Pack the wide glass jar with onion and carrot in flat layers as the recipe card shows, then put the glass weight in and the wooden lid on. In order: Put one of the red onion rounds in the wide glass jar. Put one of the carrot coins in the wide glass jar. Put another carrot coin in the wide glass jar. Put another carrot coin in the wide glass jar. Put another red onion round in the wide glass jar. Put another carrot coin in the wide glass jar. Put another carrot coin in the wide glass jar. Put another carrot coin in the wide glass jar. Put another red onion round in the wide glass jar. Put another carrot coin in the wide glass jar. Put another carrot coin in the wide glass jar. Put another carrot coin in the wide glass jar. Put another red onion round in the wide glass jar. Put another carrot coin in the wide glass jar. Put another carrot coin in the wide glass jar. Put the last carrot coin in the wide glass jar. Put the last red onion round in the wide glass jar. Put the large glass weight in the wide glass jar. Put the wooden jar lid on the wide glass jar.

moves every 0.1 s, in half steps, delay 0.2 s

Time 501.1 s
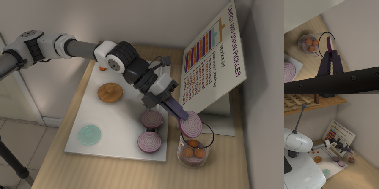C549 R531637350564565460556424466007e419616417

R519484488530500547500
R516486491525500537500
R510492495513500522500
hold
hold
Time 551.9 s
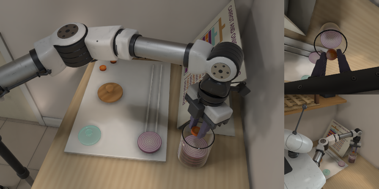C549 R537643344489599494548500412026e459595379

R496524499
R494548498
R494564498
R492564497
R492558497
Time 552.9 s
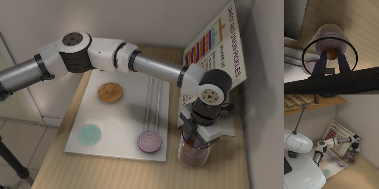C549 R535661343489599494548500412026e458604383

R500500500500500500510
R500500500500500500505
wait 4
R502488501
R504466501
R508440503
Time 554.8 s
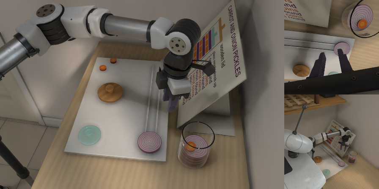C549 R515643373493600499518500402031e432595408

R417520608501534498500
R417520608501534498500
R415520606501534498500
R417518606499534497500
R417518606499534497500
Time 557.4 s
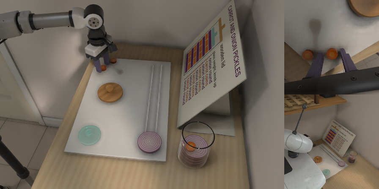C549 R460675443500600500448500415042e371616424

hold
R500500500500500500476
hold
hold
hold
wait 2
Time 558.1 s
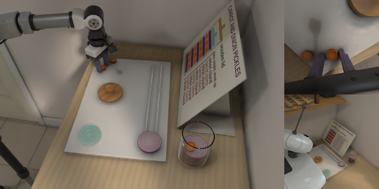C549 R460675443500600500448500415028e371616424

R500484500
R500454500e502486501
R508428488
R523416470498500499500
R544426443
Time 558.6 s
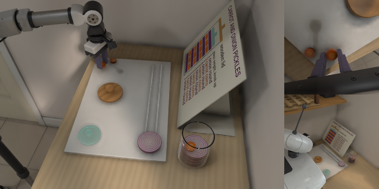C549 R461667442501600500448501414027e371613424

R564450421498502499500
R576472406497502497500
R580482401
R580482401498500495500
R580480401498500495500
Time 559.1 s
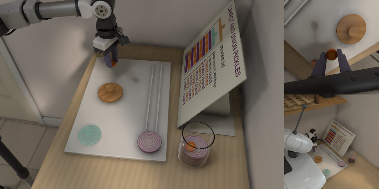C549 R475655425502600499448500415027e382607425

R580482401497500497500
R579482403497500497500
R580482401498500495500
R580480401498500495500
R580480401498500495500
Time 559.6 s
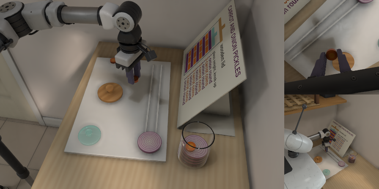C549 R496650399505600497448500415027e403604422

R579480403497500497500
R579480403497500497500
R582480402498500495500
R579482403498500495500
R576486406498500495500e581500435
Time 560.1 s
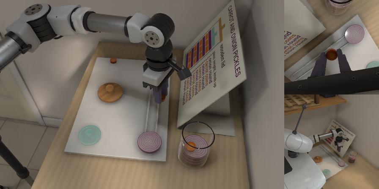C549 R518645374507600495448499415027e427600412

R572492411
R570500417
R559504430499500497500
R545506446
R529504466
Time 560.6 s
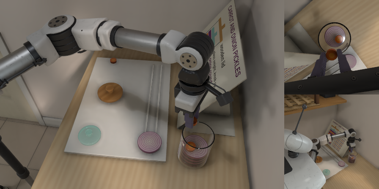C549 R538643348509599493448499415027e451599391

hold
hold
R499500502
hold
R503514499
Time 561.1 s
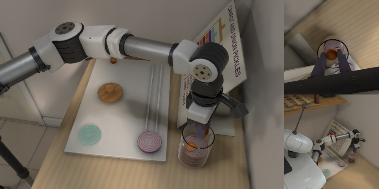C549 R542644344510599493448500415027e454599387

R505536498
R506556496
R508566496
R508562496
R506552496
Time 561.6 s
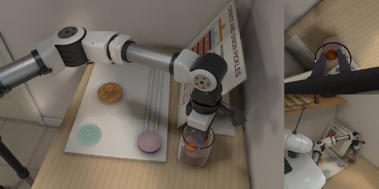C549 R543652343510599493448500415027e455602387

R503534497
R503516499
hold
hold
R500502500500500500510
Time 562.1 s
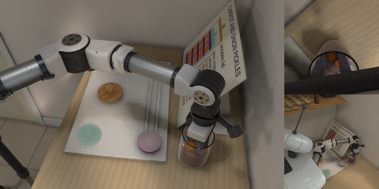C549 R544661343510599493448500415027e456608386

R500502500500500500505
hold
hold
R497488501
R495464502
R492438506
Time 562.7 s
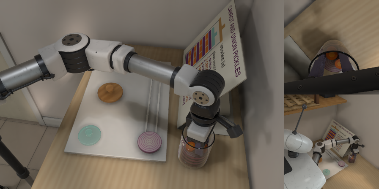C549 R544662343510599493448500415032e455608387

R489422507
R477424522502504501500
R463434550502512501500
R448458579501520503500
R437486599503526503500
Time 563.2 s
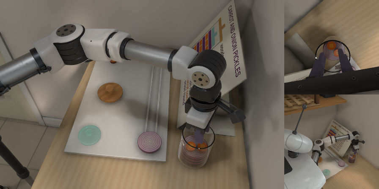C549 R541647345510599494447500415032e453600388

R432508605503528503500
R429516608502528505500
R429516608502528505500
R430516607503528503500
R432516607505528504500
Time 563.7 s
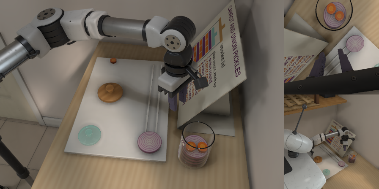C549 R523643373507600493428500431032e432600408

R431518609505528504500
R431518609503528503500
R431518609503528503500
R432516607505530504500
R432516607506530502500
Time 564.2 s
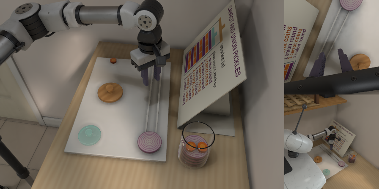C549 R507647398503600495414500449032e416602418

R431516609504528501500
R431518609504528501500e437514516
R431518609504528501500e438514512
R432518607504528501500e443512509
R436522602506524502500e453510507
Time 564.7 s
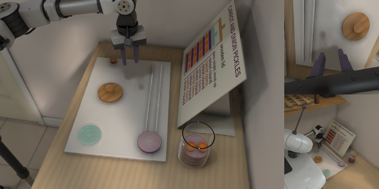C549 R488651426501600497404500474032e397605423

R443534592504520501500
R455544573504514501500
R469546551
R484534526
R494516511
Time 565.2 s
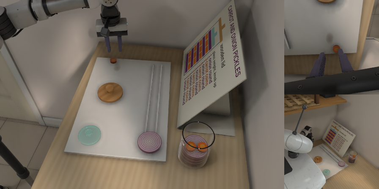C549 R472660452500600500400500494032e384611425

hold
hold
hold
R501516498500500500510
R499534497
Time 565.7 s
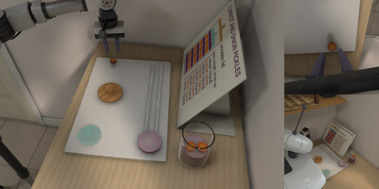C549 R470664454500600500400500494032e384612425

R498542499
R498540499
R498536499
R500532500
R500520500
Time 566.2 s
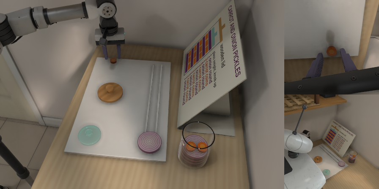C549 R470673454500600500400500494042e383616425

hold
hold
hold
R500500500498500499476
hold
R500500500500500500500
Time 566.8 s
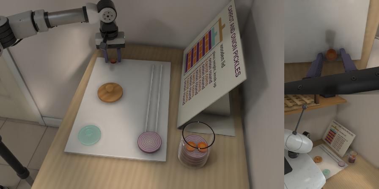C549 R470676454500600500400500494042e383617425

hold
hold
hold
hold
hold
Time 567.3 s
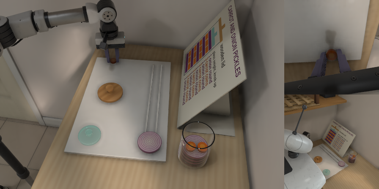C549 R470676454500600500400500494026e383617425

R500484500500500500492
R500454500
R507426487
R520414469
R538424441502502501500
R554452415504502501500
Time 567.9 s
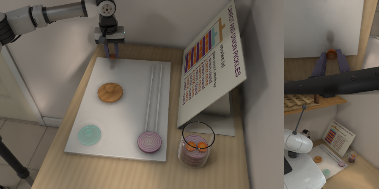C549 R470667453500600500400500494026e383613425

R566474400504504501500
R568482395e556492492
R568482395503502499500e561494490
R568482395504502499500e567490486
R569480395504504499500e575484480
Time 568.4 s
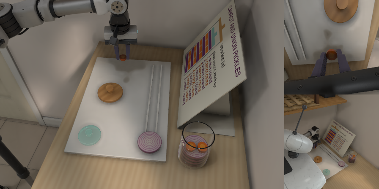C549 R486654429500600503400500496026e397606423

R569480395e579484475
R568482395503502499500e583488470
R568482395504502499500
R568482395504504499500
R569480395503504499500
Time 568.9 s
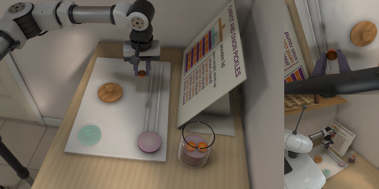C549 R504649402500600507400500498026e418602417

R569480395503504499500
R569480395503502499500
R567482397504502499500
R566486400
R562492405503502499500
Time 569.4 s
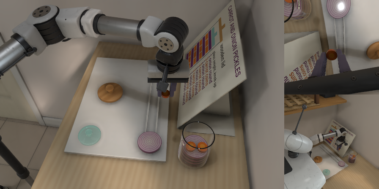C549 R521644377500600510400500501026e437598405

R560500411
R551504423
R541506440
R524504462
R511502483
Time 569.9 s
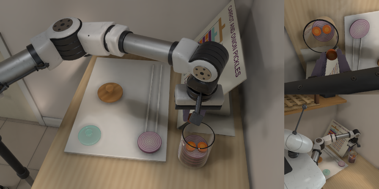C549 R536643353499599512400499502026e455596385

hold
hold
R501524503
R501548504
R501564509
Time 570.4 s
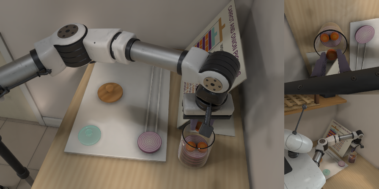C549 R540644348500599512400500502026e458596380

R501564509
R500558506
R499546504
R501526503
hold
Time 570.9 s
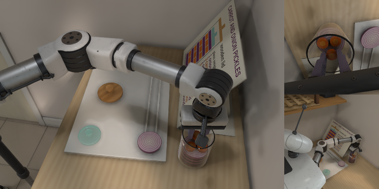C549 R540659350500599512400500502026e458605383

hold
hold
R499502502501500498510
R499502502501500498505
R500502500500500500500
R500502500
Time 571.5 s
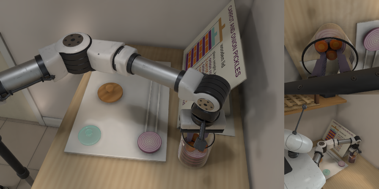C549 R540661350501599512400501502026e457605383

hold
hold
R501486498
R500464494
R499438491
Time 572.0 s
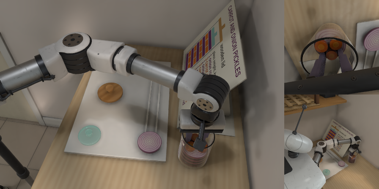C549 R539662350500599512400500502031e457605383

R498422489
R486422493498492499500
R461436501496474501500e481478523
R441460511492458499500e466488547
R429486515490448499500e451478561
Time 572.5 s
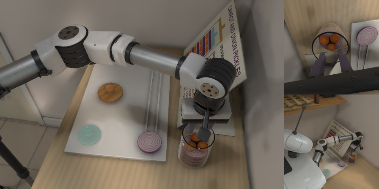C549 R539646348501599512400501500031e457597382

R422510515490444499500e442482566
R421522514490442499500
R422536515490448499500
R424550515492456497500
R435554515494470498500
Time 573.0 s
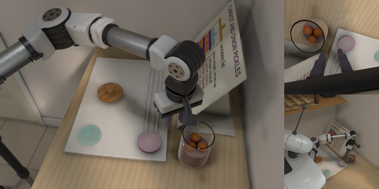C549 R521643351499600504410501457031e444594397

R454546511
R475532506
R489516500499500502500
R498504499
hold
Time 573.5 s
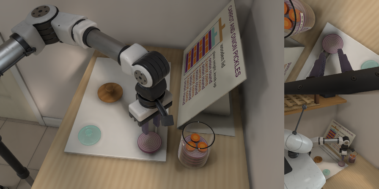C549 R507654354501600500422501438031e433599408

hold
R500510500500500500540
R500522500500500500540
R500528500500500500540
R499526502500500500540
R499526502500500500540
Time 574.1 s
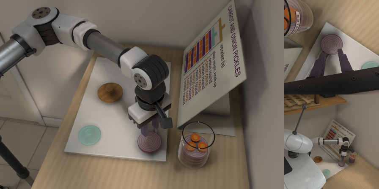C549 R507656354501600500422500438031e433601408

R500526500500500500540
R500524500500500500527
R500524500
R500526500
R500526500
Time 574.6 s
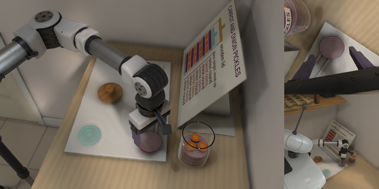C549 R507664354500600500422500438091e433604409

R500526500
R499526502
R500530500
R502530501
R502520501
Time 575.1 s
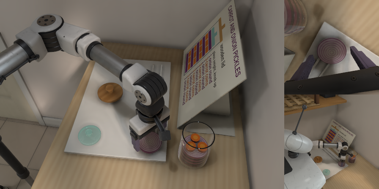C549 R506670354500600500422501438091e433607409

R500508500
hold
hold
R500500500500500500477
hold
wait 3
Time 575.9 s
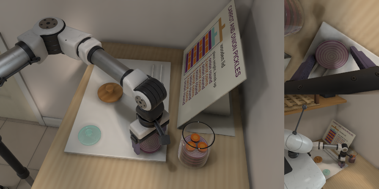C549 R507675354500600500422501438091e433609409

hold
R500494500
R498466499
R498432499500498500500
R500408500500490500500
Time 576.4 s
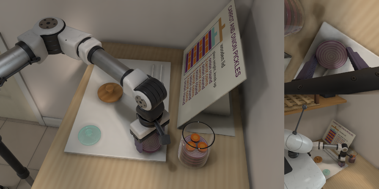C549 R507674354500600500422500438072e433608409

R503402499500480500500
R505420498499460502500
R507446498499444502500e505474491
R509468499500434500500
R510478497500432500500
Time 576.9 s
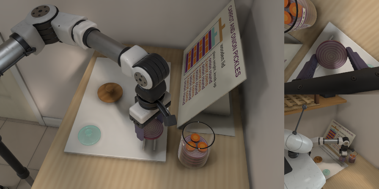C549 R507653354500600500432500426072e433598408

R511482498500434500500
R511486500498434499500
R509488499499434497500
R509488499500432500500
R510488497500434500500
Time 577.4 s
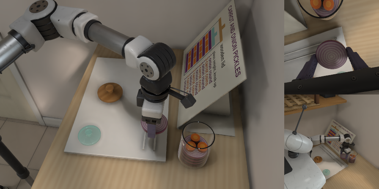C549 R510647354500600500492500400072e434592405

R510490497500434500500
R511488498500432500500
R516488497500432500500e510492489
R523490495500434500500e514492486
R532492494498436499500
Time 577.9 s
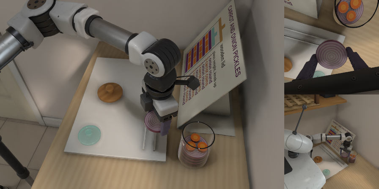C549 R512644353500600500546500411072e436588403

R554494492500446500500
R572498488501460498500
R575504487501478498500
R564506489
R536504494
